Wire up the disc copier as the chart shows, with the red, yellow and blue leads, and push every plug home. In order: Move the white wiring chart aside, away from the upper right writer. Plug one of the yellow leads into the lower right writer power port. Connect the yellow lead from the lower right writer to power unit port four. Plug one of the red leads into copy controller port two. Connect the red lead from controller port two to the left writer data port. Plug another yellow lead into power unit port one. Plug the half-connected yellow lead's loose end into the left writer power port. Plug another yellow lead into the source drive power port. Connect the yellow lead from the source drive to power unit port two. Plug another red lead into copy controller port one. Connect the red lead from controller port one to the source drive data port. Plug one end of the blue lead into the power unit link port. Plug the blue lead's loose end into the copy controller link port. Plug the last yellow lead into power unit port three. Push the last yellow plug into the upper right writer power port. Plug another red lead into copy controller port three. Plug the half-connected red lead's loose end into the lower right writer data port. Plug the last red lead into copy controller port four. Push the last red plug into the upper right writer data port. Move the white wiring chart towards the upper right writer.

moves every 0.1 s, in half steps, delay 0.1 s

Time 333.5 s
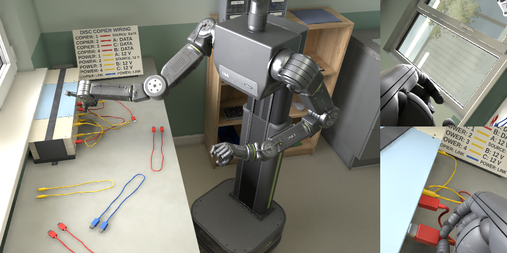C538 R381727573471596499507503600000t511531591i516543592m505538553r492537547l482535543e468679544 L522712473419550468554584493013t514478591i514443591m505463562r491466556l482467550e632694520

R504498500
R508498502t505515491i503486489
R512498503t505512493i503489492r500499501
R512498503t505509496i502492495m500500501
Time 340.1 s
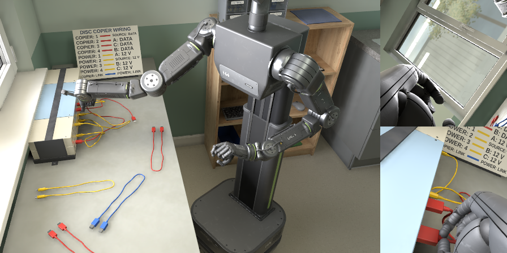C538 R379725572472596498508504600000t511533591i516545593m506537554r492536547l481535543e464675545 L522712474419549468554584493013t514478591i514443591m505463562r491466556l482467550e632694520

Rt503489499i498512499m500499507r500499504l500499504
R506494501t503488500i498513500m500499506
R508492502t502488501i498509501m500500504
R510482502t501494501i499503500r500500502l500500501
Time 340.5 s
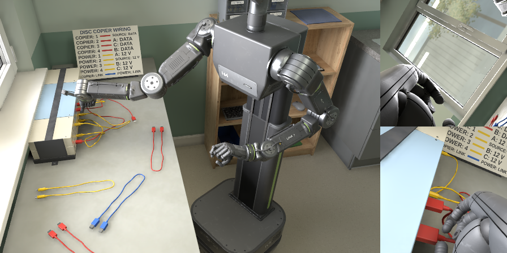C538 R379725572472596498507504600009t513525590i515555591m506536561r492535551l482534547e466676543 L521712473419550468554584493013t514478591i514443591m505463562r491466556l482467550e632694520

R514468502t500500501l500500501e509492476
R532452506i500499500l500500501e524500463
R551444509500502500500t500502500r500499503l501499502e540516461
R563452512l501499502e548532474
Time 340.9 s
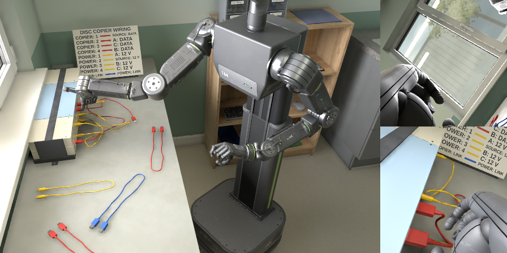C538 R382720573472596498507504600014t514520591i514558591m506536563r492535553l481534548e468676539 L521712473419550468554584493013t514478591i514443591m505463562r491466556l482467550e632694520

R559468510r500500501e544536485
R541484506r500499500e529526494
hold
hold
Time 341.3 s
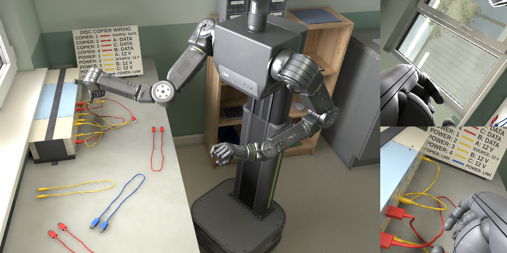C538 R392714574471596498508504600013t514521591i514557591m506536563r492534555l482533550e476681535 L522712473419550468554584493013t514478591i514443591m505463562r491466556l482467550e632694520

hold
Rr500501500
hold
R504502506
R506512520
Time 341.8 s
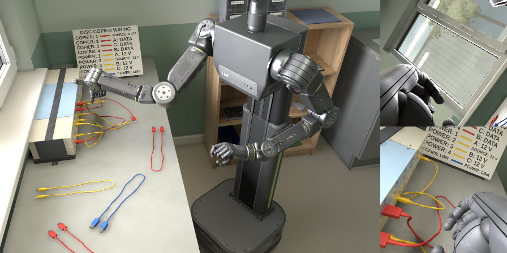C538 R392714574472596499508504600013t514521591i514557591m506536563r492534555l482533550e477682535 L521712473419550468554584493013t514478591i514443591m505463562r491466556l482467550e632694520

R512526541499500502500e510530527
R519540564500498504500e518550546
R526546587501496507500e528564564
R531548607502494510500e536572579
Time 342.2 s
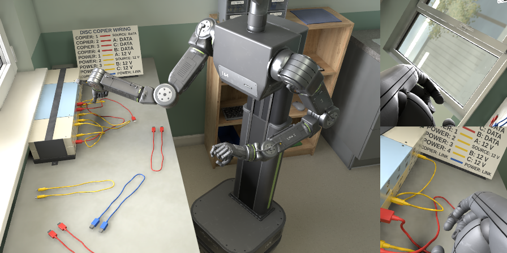C538 R394718581471596498508504600013t514521591i514557591m506536563r492534555l482533550e478686540 L521712473419550468554584493013t514478591i514443591m505463562r491466556l482467550e632694520

R536542621505490513500e547576597
R539530629508486515500e559576614
R539512629511478518500e571570631
R541492621514468518500e581560644
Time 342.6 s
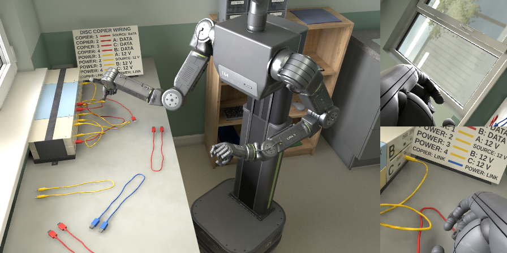C538 R399726602464593499502502600013t514521591i514557591m506536563r492534555l482533550e486700556 L521712473419550468554584493013t514478591i514443591m505463562r491466556l482467550e632694520

R538474602516460518500e591544655
R537460577515450516500e596524662
R536452546515442511500e597502665
R539450512513436506500e595480659
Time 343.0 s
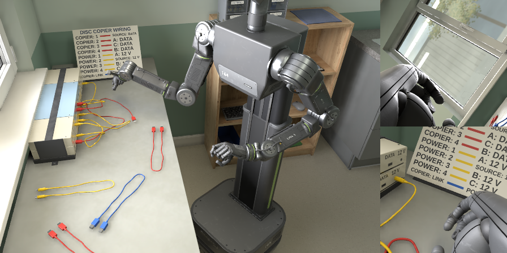C538 R406723621455589498479491597013t514521591i514557591m506536563r492534555l482533550e502709584 L521712473419550468554584493013t514478591i514443591m505463562r491466556l482467550e632694520

R543458478511430501500e588462652
R549468452507428494500e581446639
R556480436503430488500e569434627
R563490428501436483500e557428610
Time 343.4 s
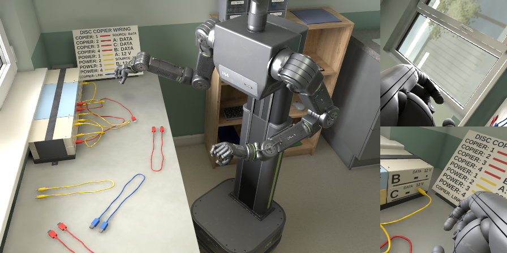C538 R413715619457589486441484579013t514521591i514557591m506536563r492534555l482533550e518703611 L522712474419549468554584493013t514478591i514443591m505463562r491466556l482467550e632694520

R568500426499442479500e545428592
R567506432497450479500e533434575
R562508443494460480500e524442558
R549506457494470484500e515454543
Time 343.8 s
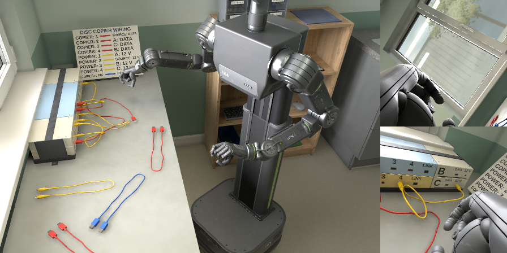C538 R426715606475593474415492552013t514521591i514557591m506536563r492534555l482533550e527691629 L522712474419549468554584493013t514478591i514443591m505463562r491466556l482467550e632694520

R533504471496480489500e510470527
R516502485
R505500494499496497500
hold
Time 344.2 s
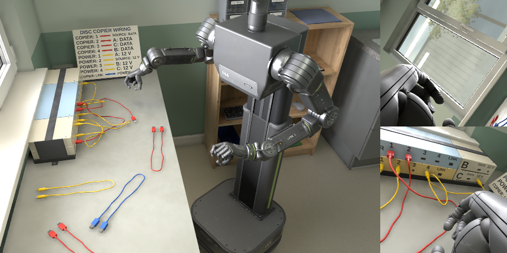C538 R433716600486594469408499539013t514521591i514557591m506536563r492534555l482533550e530685635 L522712474419549468554584493013t514478591i514443591m505463562r491466556l482467550e632694520

hold
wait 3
R499498497
hold
hold
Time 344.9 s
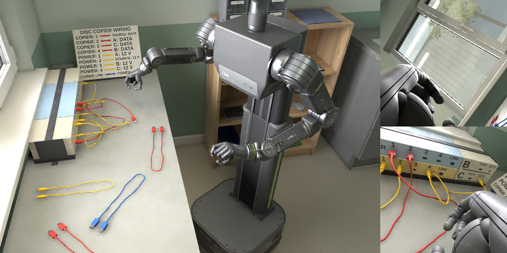C538 R433716600487594469408500539013t514521591i514557591m506536563r492534555l482533550e529685635 L522712474419549468554584493013t514478591i514443591m505463562r491466556l482467550e632694520

hold
R502500496
R501506494501492498500e496500500
R498518486502476492500e487502500
R496530476503456488500e474504499
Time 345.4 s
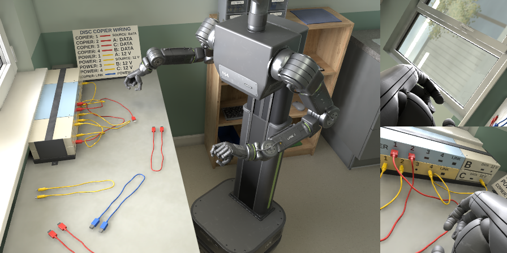C538 R433717599489594468407501536013t514521591i514557591m506536563r492534555l482533550e529685635 L522712474419549468554584493013t514478591i514443591m505463562r491466556l482467550e632694520

R493538468501440487500e463504498
R490536464500430491500e457504498
R486528465496426498500e454502499
R481518469495430506500e457502498
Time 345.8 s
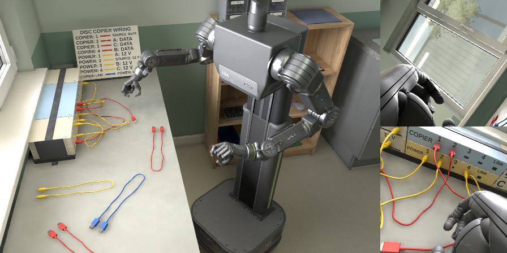C538 R432724594508595469400508499013t514521591i514557591m506536563r492534555l482533550e523685635 L522712474419550468554584493013t514478591i514443591m505463562r491466556l482467550e632694520

R482510476492442512500e463500498
R485504484492460512500e474500499
R492500489494478508500e486500498
R496498494498490504500e494500499
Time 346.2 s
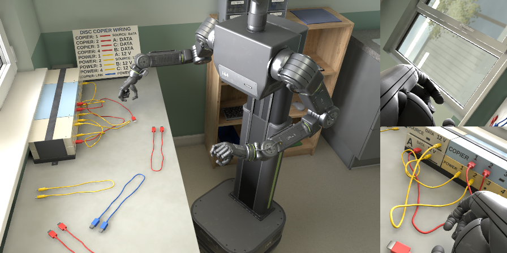C538 R429726590513594468406501465013t514521591i514557591m506536563r492534555l482533550e516685634 L521712474419550468554584493013t514478591i514443591m505463562r491466556l482467550e632694520

hold
hold
R505516494t500501500
R509536486
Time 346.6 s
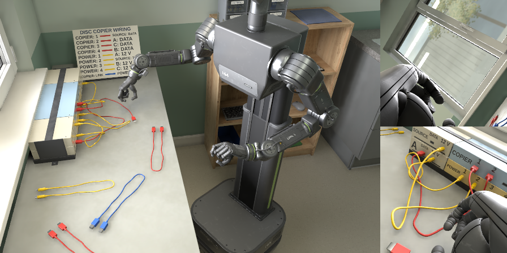C538 R429726589513594468407500463013t514521591i514557591m506536563r492534555l482533550e515686634 L522712474419550468554584493013t514478591i514443591m505463562r491466556l482467550e632694520

R512556479
R511564476
R510564478
R508556482
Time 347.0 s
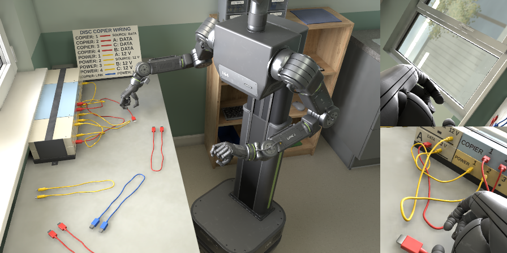C538 R430736586513594468407500463012t514522591i514557591m506536563r492534555l482533550e516689631 L522712474419550468554584493013t514478591i514443591m505463562r491466556l482467550e632694520

R507544490
R504532495
R503524499
R501516498500502500500t500502500i500498500
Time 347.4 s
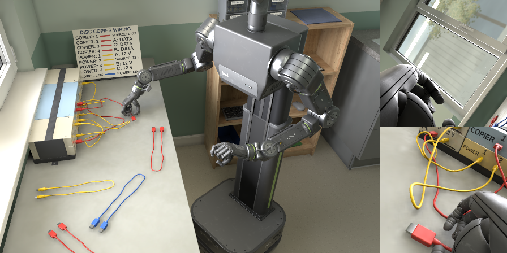C538 R431744584513594468407500463012t515522591i514557591m506536563r492534555l482533550e517691628 L522712474419550468554584493013t514478591i514443591m505463562r491466556l482467550e632694520

R501510498t500505500i500495501
R501506498
Ri501495500
Ri501494500
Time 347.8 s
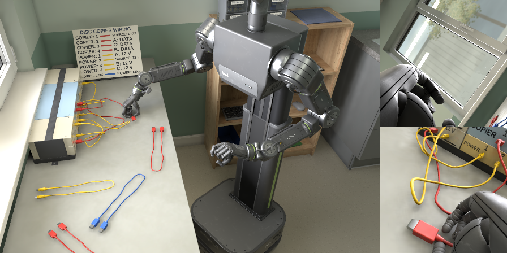C538 R431746584513594468407500464006t515526591i515553592m506536563r492534555l482533550e517692627 L522712474419550468554584493013t514478591i514443591m505463562r491466556l482467550e632694520

Rt500501500i501495500
Rt500502500i501495500
Rt500502500i500495500
Rt500503500i500495499
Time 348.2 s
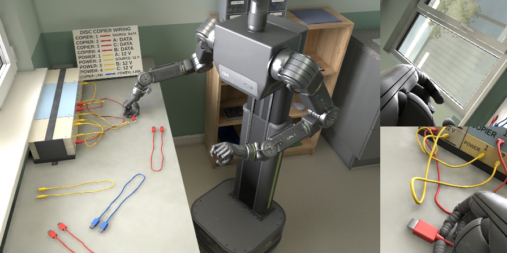C538 R431746584513594468407500464001t515528591i516546592m506536563r492534555l482533550e517692627 L522712474419549468554584493013t514478591i514443591m505463562r491466556l482467550e632694520

Rt500504500
Rt500503499i501496498m500500499
Rt501510495i502490494m500500498r500500498l500500498
Rt502516490i504485488m500500497
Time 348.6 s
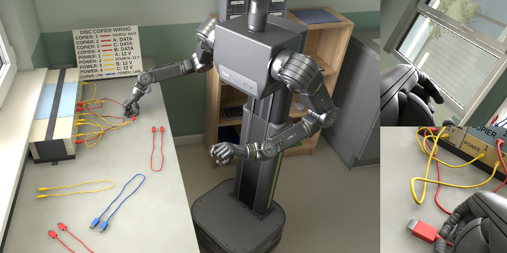C538 R431746584513594468407500464000t515530591i516544592m506536562r492534555l482533550e517692627 L522712474419549468554584493013t514478591i514443591m505463562r491466556l482467550e632694520

R501492498t502516490i503485488m500500497r500500497l501500498
R501486498t502513492i503487491m500500497l501500498
R501476498t501508496i502492495m500500497r500500498
R501470498r500500498l500500498
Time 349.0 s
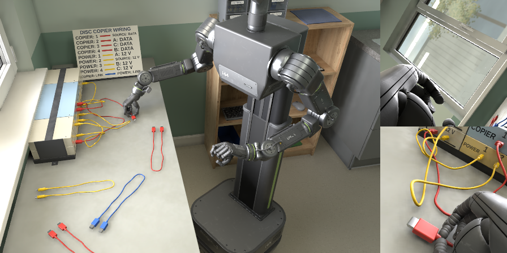C538 R431745584513594468407500464000t515530590i516543592m506536558r492534552l483533547e517692628 L522712474419550468554584493013t514478591i514443591m505463562r491466556l482467550e632694520

R501464498m500500497r500500498l500500498
R501462498r500500498
R501474498
R500486500m500500498r499500498l500501498
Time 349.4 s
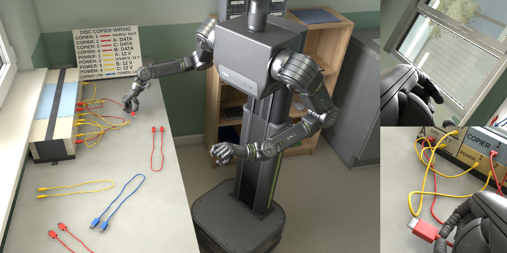C538 R431739584513594468407500464000t515530590i516543592m506537555r492534550l482533545e517691629 L522712474419549468554584493013t514478591i514443591m505463562r491466556l482467550e632694520

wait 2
Rm500501499r500501499l500501499
R501500498
L501496498
Re502494496 L501490498e500490500
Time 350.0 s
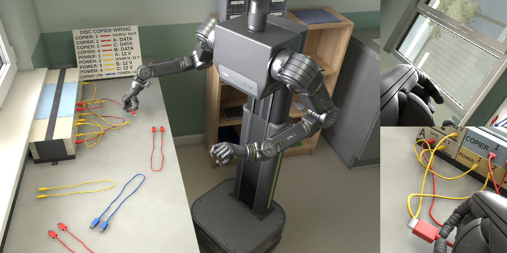C538 R431738584513594468407500464000t515530590i516543592m506537553r492535548l482535543e517690630 L522712474419550468554584493013t514478591i514443591m505463562r491466556l482467550e632694520

R501500498e501488494 L501482498e499482502
Rr500501499e500482491 L501476498e499472502
Re501478489 L501470498e499468502
Re501472489 L501464498e500462500
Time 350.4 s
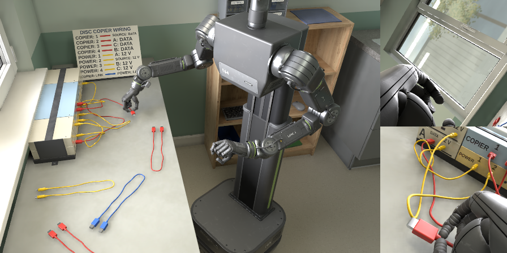C538 R431738584513594468407500464000t515530590i516543592m506537553r492535547l482535543e517688629 L521709474419550468554584493013t514478591i514443591m505463562r491466556l482467550e632692520

Re500468487 L501458498e500458500
Re498466486 L503454499e500454500
Re498466486 L503452499e500452500
Re496466485 L501452498e500452500
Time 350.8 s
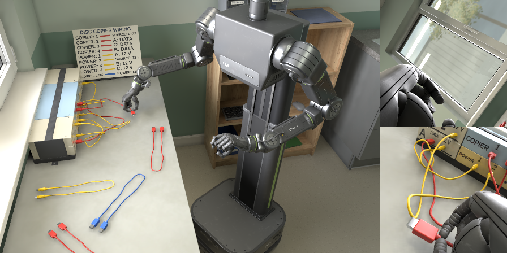C538 R431738584513594468407500464000t515530590i516543592m506538553r492535547l482535543e517683627 L522701474419550468554584493013t514478591i514443591m505463562r491466556l482467550e632684520

Re495466482 L501452498e500452500
Re495464482 L501454498e499452502
Re495466482 L501456498e499454502
Rt501510495i502490494r500501500e494468484 L501460498e499458502
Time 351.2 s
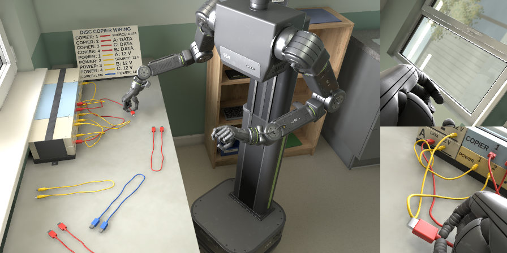C538 R431738584513594468407500464000t515530590i516543592m506538553r492535547l482535543e516676624 L522692474419550468554584493013t514478591i514443591m505463562r491466556l482467550e632675520

Rt501509495i502491494l500501500e495474487 L501466498e499464502
Rt501508496i502491495e496478489 L501472498e500472500
R503496499t501509496 L501478498e500480500
L501486498e500486500
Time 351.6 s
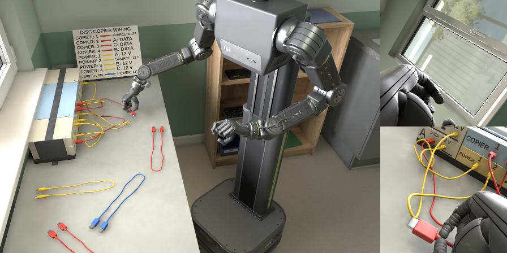C538 R431738584513594468407500464000t515530591i516543592m506537553r492536547l482535543e515671621 L521686473419550468554584493013t514478591i514443591m505463562r491466556l482467550e632668520

Le500494500
R500498500
hold
hold
hold
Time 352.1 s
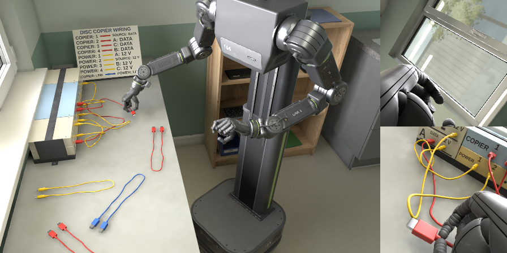C538 R431738584513594468407500464000t515530591i516543592m506537553r492536547l482536543e514670620 L521685473419550468554584493013t514478591i514443591m505463562r491466556l482467550e632667520

hold
R502498501
R503498504 B499500502
R503498508500502500500 B499499505
R506498511500504500500 B499499507
R507500514 B500499508
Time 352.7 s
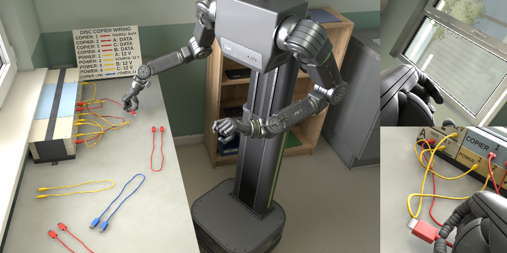C538 R431738584513594468407500463000t515530591i516543592m506537553r492536547l482536543e514670621 L522685473420549467554584494013t514478591i514443591m505463562r491466556l482467550e632667521

R508500515500504500500 B499499509
R509500518500506500500 L501500498 B499499511
R509498522500506500500 B499499513
R510498525502506501500 B499498514
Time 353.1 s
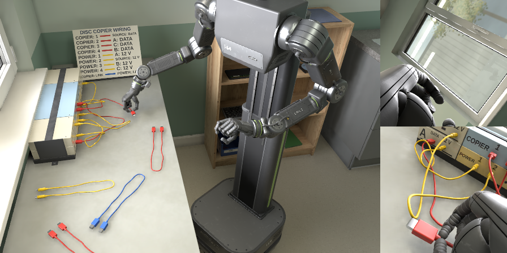C538 R431738584513594468407500464000t515530591i516543592m506538553r492536547l482536543e514669621 L524685472421550464554584495013t514478591i514443591m505463562r491466556l482467550e633667523

R510498528502506501500 B498498515
R512500532500508500500 B498498517
R513498535500510500500 B498498518
R514498536500510500500 B498498519
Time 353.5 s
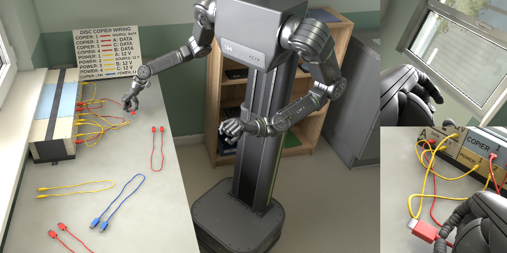C538 R431738584513594468407500463000t515530591i516543592m506537553r492536547l482536543e513668621 L528685472423549461555584498013t514478591i514443591m505463562r491466556l482467550e634667527

R514500536500510500500 B498498520
R515500537500510500500 B498498521
R515500540500510500500 B498497522
R514498540500510500500 B498497522
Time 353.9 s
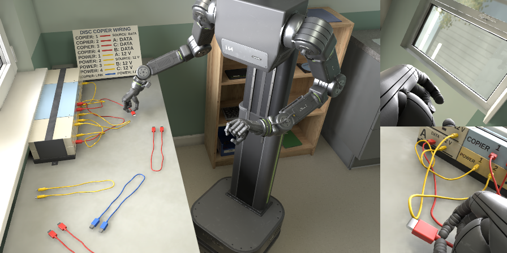C538 R431738584513594468407500463000t515530591i516543592m506537553r492536547l482536543e513667621 L533685471425549456555584501013t514478591i514443591m505463562r491466556l482467550e635667532

R514498543500510500500 B498497523
R516498543502510501500 B498498523
R517500545502512501500 B498497524
R517500543500512500500 B498497524
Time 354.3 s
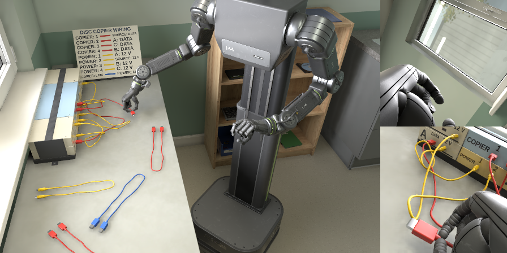C538 R431738584513594468407500463000t515530591i516543592m506537553r492536547l482536543e512666620 L539685470428549451554584505013t514478591i514443591m505463562r491466556l482467550e636667539

R517500546500512500500 B497497524
R517500545500512500500 B497498524
R516498546500512500500 B498497524
R517498544500512500500 B498497524
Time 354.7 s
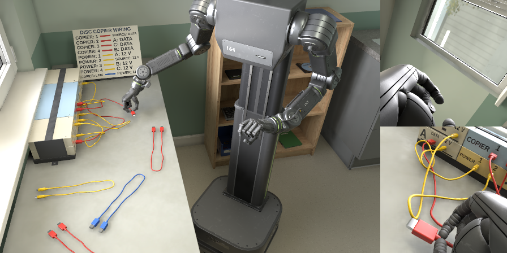C538 R431738584513594468407500463000t515530591i516543592m506537553r492536547l482536543e512664620 L545685469432549446554584509013t514478591i514443591m505463562r491466556l482467550e637667545

R515500543501510499500 B498497524
R515500542501510499500 B498498523
R516498541501510501500 L501500499 B498498522
R517498540501510501500 B497497522
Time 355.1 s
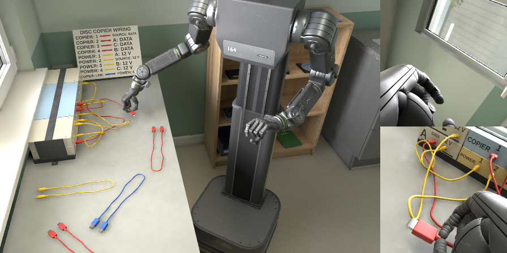C538 R431738584513594468407500463000t515530591i516543592m506538553r492536547l482536543e510663619 L550685469436549441553584513013t514478591i514443591m505463562r491466556l482467550e636667552

R516498537500510500500 B498497521
R514500539500510500500 B498498520
R513502536500510500500 B498498519
R512500532500510500500 B498498518
